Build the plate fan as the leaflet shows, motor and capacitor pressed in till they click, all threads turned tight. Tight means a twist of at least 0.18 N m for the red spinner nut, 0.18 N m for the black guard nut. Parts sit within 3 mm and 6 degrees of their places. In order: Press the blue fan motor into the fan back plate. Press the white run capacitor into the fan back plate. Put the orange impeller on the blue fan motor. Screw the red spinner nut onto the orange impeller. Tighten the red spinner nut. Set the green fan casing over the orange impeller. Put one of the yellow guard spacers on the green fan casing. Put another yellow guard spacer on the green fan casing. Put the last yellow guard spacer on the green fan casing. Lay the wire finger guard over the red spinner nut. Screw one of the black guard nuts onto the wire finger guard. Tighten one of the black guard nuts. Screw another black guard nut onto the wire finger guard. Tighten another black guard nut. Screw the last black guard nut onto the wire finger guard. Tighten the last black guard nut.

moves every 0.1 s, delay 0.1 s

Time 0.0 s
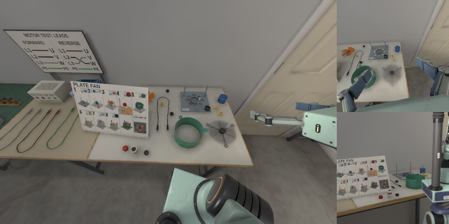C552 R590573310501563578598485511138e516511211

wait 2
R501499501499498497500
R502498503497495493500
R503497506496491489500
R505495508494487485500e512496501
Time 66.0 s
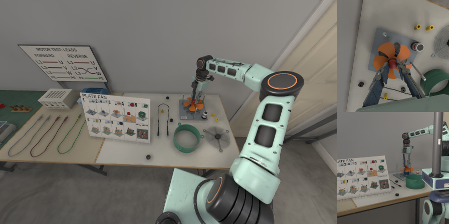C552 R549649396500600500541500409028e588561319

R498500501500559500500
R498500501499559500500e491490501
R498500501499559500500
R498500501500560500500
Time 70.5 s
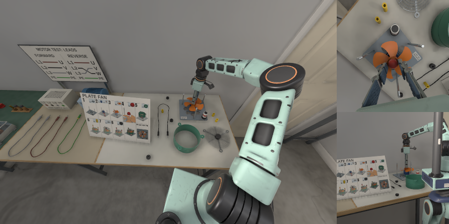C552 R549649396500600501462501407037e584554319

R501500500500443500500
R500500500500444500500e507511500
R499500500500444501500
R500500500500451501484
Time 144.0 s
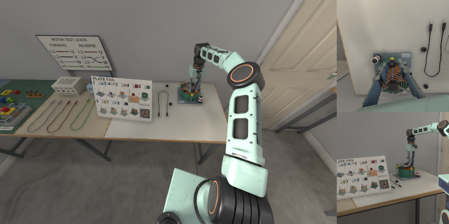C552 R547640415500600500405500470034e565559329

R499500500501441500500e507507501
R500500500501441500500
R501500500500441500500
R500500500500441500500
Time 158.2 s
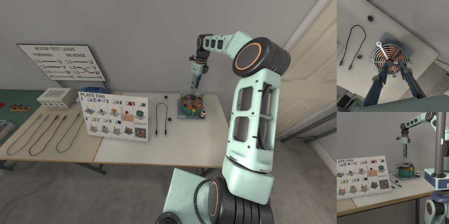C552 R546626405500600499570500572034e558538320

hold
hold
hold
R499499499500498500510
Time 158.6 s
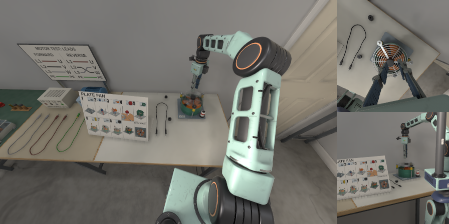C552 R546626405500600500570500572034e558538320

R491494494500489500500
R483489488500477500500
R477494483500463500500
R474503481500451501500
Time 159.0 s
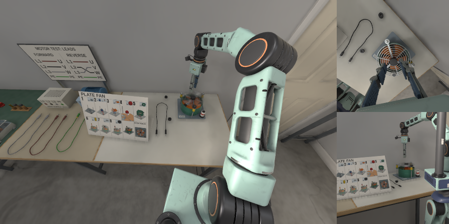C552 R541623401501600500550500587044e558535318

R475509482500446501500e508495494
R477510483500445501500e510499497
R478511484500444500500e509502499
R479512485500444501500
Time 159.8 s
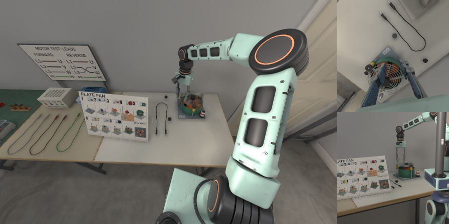C552 R522633387500600501409500541044e563534315

R484515488500445500500e508513507
R482516487499444500500e507515508
R482517487499444501500e507516509
R483518487500445501500e506516509
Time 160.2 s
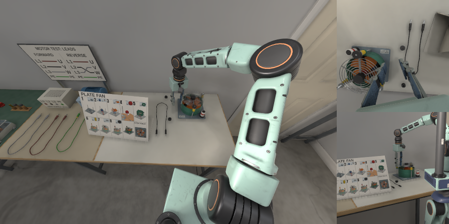C552 R514639382500600500409500459044e567539318

R483521487500445501500e505518510
R482523487500445500500e503521511
R482528488500448500500e501523512
R483532488500455501500e499523512
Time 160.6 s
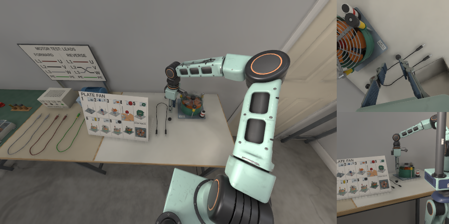C552 R506649376501600500469500405044e569547322

R488532492500473501500e498520511
R494527495500491500500e497515508
R497515498
hold
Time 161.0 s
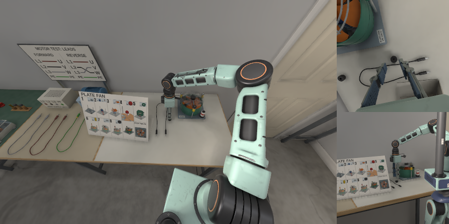C552 R502662373500600500503500400044e568556327

hold
hold
R500500500
R502506499
R505516497500501500500
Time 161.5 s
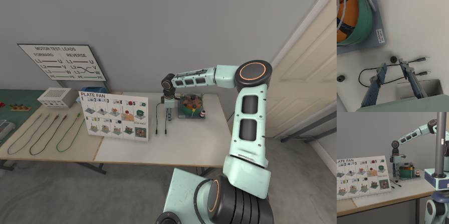C552 R502662373500600500502500400044e568557327

R505521497
R503518498
R500513499
hold
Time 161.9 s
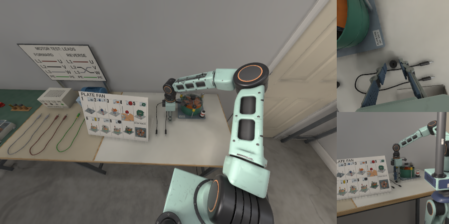C552 R503670372500600500501500400044e568559328

hold
hold
R500500500500500500471
hold
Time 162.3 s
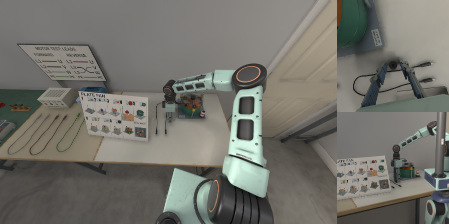C552 R503671372500600500501500400044e568560329

hold
hold
hold
hold
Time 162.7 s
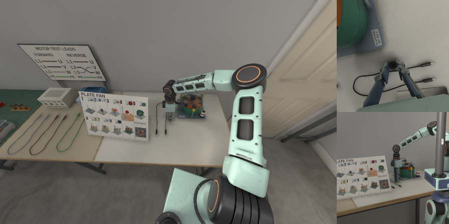C552 R503671372500600500501500400025e568560329

hold
hold
R502480501500497500500e506492495
R505460503500492500500e511483489
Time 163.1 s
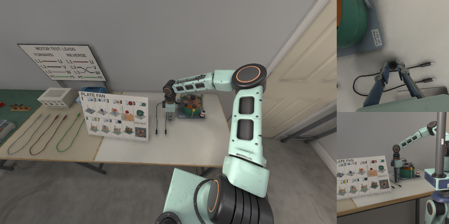C552 R503670372500600500502500400024e568560329

R515448508500483500500e515480486
R524447515500473500500e519484485
R533449522500466501500e521491486
R539455525500463500500e521498488
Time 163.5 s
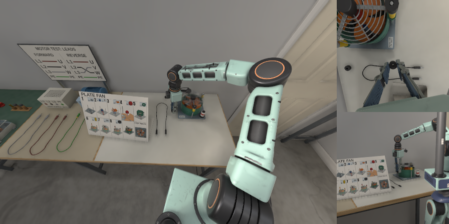C552 R511648377500600501533501406024e575553323

R544462528500461500500
R548466531500458500500
R551472532500458500500
R552478533500460499500
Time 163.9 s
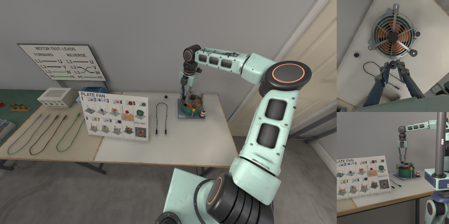C552 R531631389499600500581501441024e583553318

R553484534500463499500e503515505
R554490535501465500500e500518509
R552502533501473500500e497520510
R547513530501481499500
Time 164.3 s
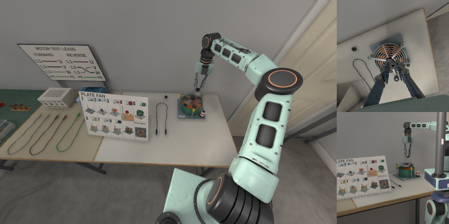C552 R554625403498600499600502491024e584559320

R533522521501489499500
R517524511
R506516504
hold
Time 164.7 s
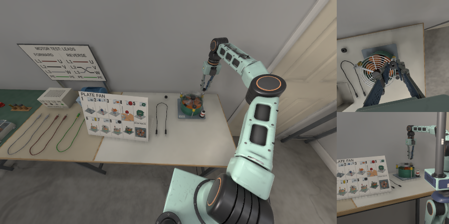C552 R566633411499600499600501505024e582567324

hold
hold
hold
R500502500
R500505499
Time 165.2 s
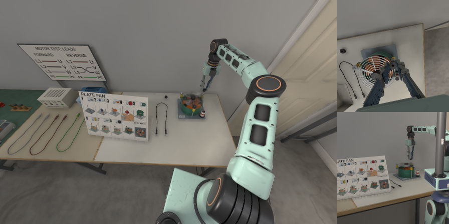C552 R566634411499600500600501504024e583567324

R500506498
R500506498
R500505499
R501505500
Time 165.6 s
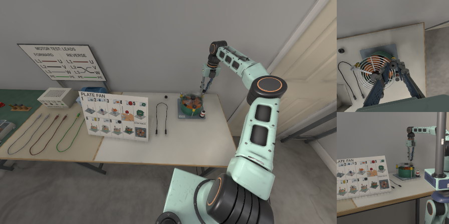C552 R566636410499600500600501505024e584568324

R500505500
R500506500
R500508500
R500509500
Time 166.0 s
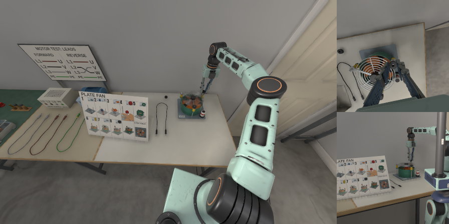C552 R566638410499600500600501504024e584569324

R500505499
R500504499
hold
hold
R499505499499524500500e501503500
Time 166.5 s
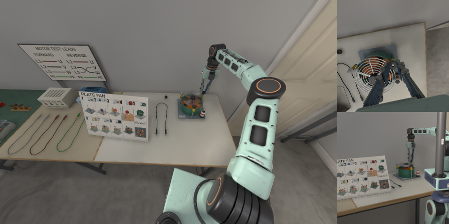C552 R566639411500600500600500504024e584569324

R499505499499547500500e500501500
R499505499499556500500e500498499
R499505499499557500500e499497500
R498505499499557500500e499497500
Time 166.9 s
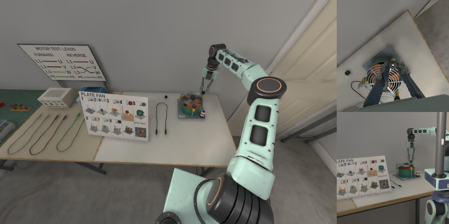C552 R567639411500600501587501451024e584569324

R498505499499556500500e498496500
R498505500499557500500e497496500
R497505500499558500500e496497501
R497505501499557501500e496497501
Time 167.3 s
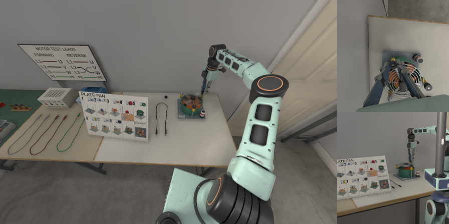C552 R567639410500600501520501402024e584566324

R497505501499557501500e496497501
R497505501499557500500e495496502
R497505502499557500500e494496502
R498505502499557500500e494497502
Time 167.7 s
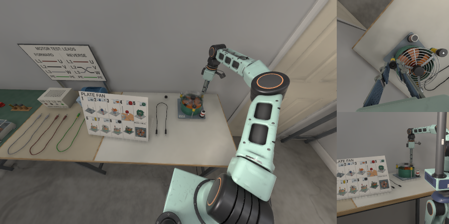C552 R567639410500600501439501421024e583564324

R498505502500558501500e496496501
R498505503500558501500e495496501
R499505503500557500500e495497502
R499506503500557500500e495497502
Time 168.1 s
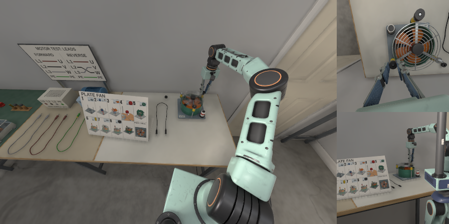C552 R566639410501600500400501495024e581561324

R500506503500557500500e495496501
R500506503500557500500e494496501
R500506502500558500500e495496501
R501506502500557499500e494496501
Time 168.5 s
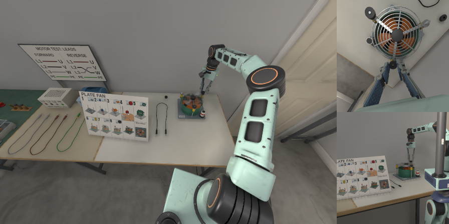C552 R566639410500600500430500572024e578559324

R501506502499557499500e494497500
R501506501499558499500
R502506501499558499500
R502506500499557499500
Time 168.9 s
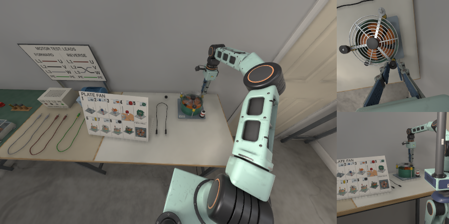C552 R566639411500600500509500600024e575556325

R501506500499557499500e494496500
R501506499499557499500e496497501
R501506499499554499500e495497501
R501506498499534500500
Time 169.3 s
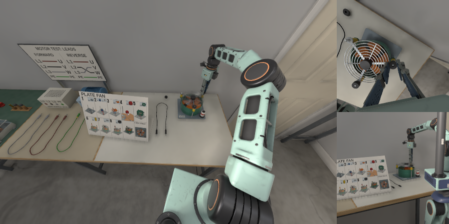C552 R566639411500600500581500559024e573554325

R501506498499512500500
hold
hold
R500501501500500500500
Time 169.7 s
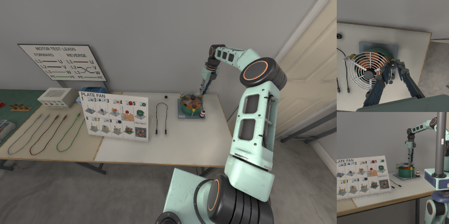C552 R566639411499600501595500532024e572553324

hold
hold
hold
R500500500
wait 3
R500501500499496500510
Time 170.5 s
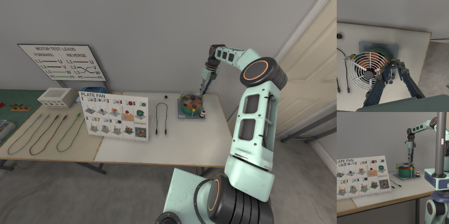C552 R566639411499600501595500532024e572553324

R500503499499475500500
R500505498500452500500
R500504498500443500500e509507499
R500501499500441500500e509508500
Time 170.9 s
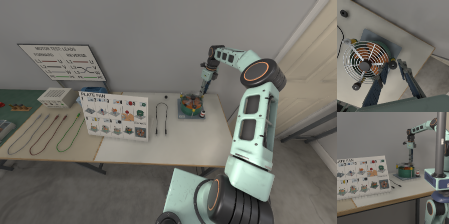C552 R566641410500600500569500572034e573554324

R500500501500440501500
R500500500500441501500
R500500500500441500500
R500499500501441500500e508505499
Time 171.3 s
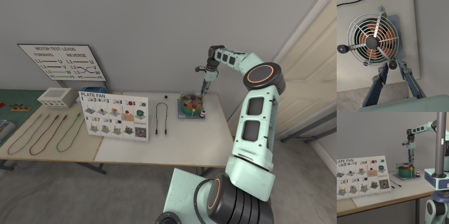C552 R566641410500600500487501599034e576557324

R500499500500440501500
R501500500500441501500
R499500501500441500500e507508498
R500500500500441500500
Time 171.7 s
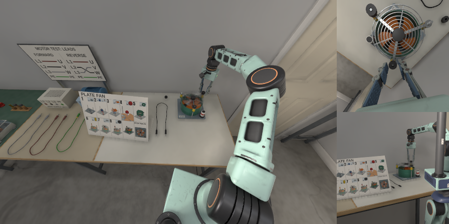C552 R566641410500600500414500551034e579559324

R501500500500441501500
R500499500501441501500
R499500500501441500500e507507499
R500500500500441500500
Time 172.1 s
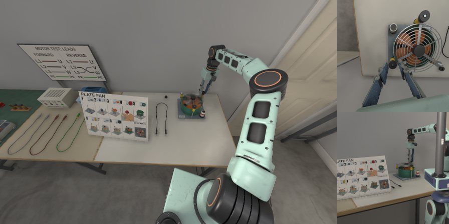C552 R566640410500600501407500464034e581562323

R500501500500441500500
R500500500500441500500
R499499500500441500500e503509501
R499499501501441500500
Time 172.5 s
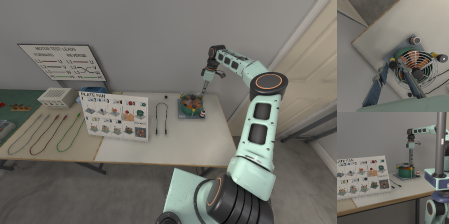C552 R566640410500600500470500405034e583564324

R501500500501441500500
R501500500500440500500
R500500500500440500500e501507502
R499500501500449500487
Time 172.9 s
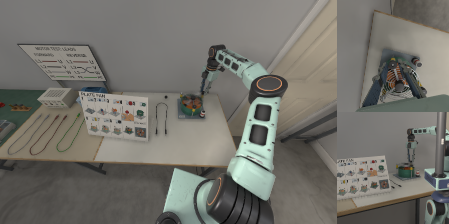C552 R566640410500600500556500417034e584567324

R501500500500491500500
R500500500500535500500e500498500
R499500500500556500500
R499500500500559500500
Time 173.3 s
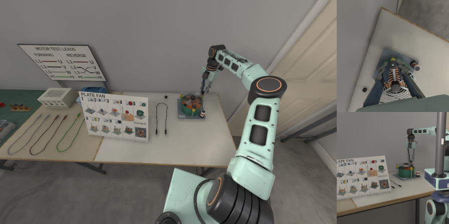C552 R566641410500600500551500414025e584568324

R499500500500559500496e497494501
R499500501500559500500
R499500501500560500500e497496501
R499500501499559500500
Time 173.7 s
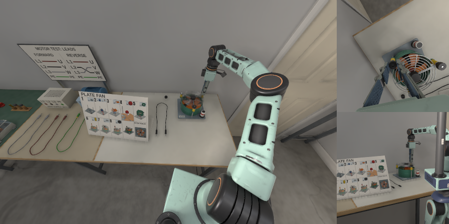C552 R566640410500600501464501407025e583565324

R499500501499559500500
R499501501500560500500e496494501
R499501501500559499500
R499501501500558500500
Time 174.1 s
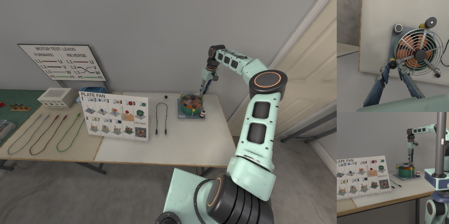C552 R566640410500600500405500470025e581563324

R499501501500560500500e496495500
R499501501500559500500
R499501501500560500500
R499501501500559499500e494495501
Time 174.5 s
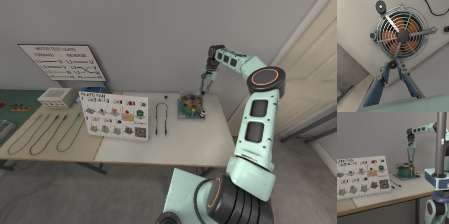C552 R566640410500600500417500556025e579560324

R499501501499559499500
R499501501500559500500
R499501501500559500500e494494500
R499501501500559500500
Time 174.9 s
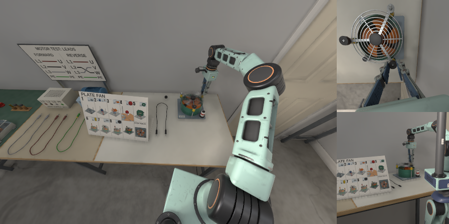C552 R566640410500600500492500600025e576557324

R499501501500560499500e494495501
R499501501500559499500
R499501501500560500500
R499501501500556500500e493495501
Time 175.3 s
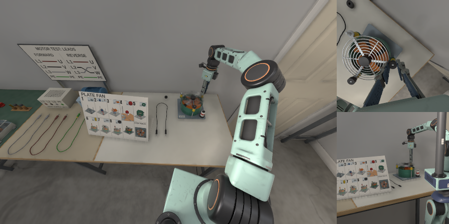C552 R566640410500600500573500568025e573555325

R499501501500534499500
R499501501500511500500
R499501501500502500500
hold
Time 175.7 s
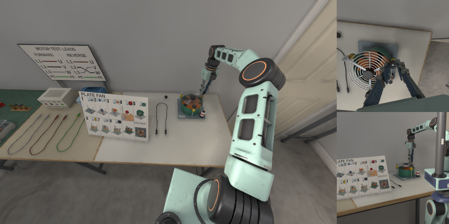C552 R566640410500600500595500532025e571553325

hold
R499501501500474500510
R499501501500449501509e507507500
R499501500500440501500
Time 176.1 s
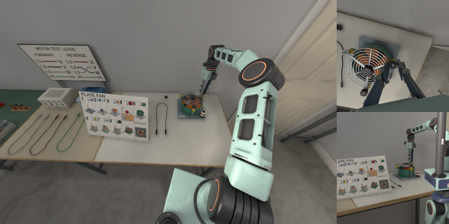C552 R566640410500600499583500555032e572554325

R501500500501441501500
R500500500501440500500e509506499
R500500500500441500500
R501500500500441500500
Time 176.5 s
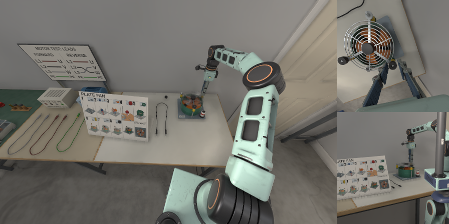C552 R566641410501600500509500600034e575556324

R501500500500441501500
R500500499500440501500e509508499
R500500500500440500500
R500500500500440500500
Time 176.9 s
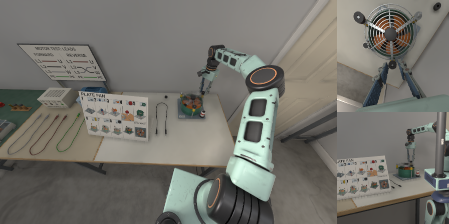C552 R566640410500600500428500569034e578559324

R500500500500441500500e507507499
R500500500501442501500
R500500500500441501500
R500500500500440500500
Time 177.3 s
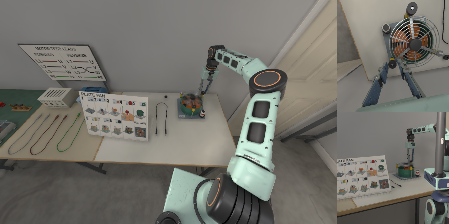C552 R566641410500600501401500487034e581562324

R500500500500440500500e505508499
R501500500501441500500
R500500500500441500500
R499499500500441500500e502507501
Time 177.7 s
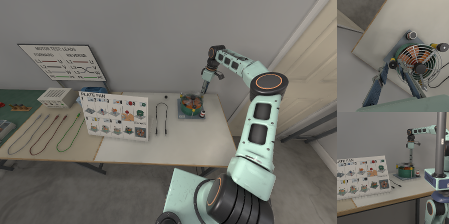C552 R566641410500600501449501414034e583565323

R499500500500441500500
R501501500500440500500
R500500500500441501500e503506499
R500500500500441501500
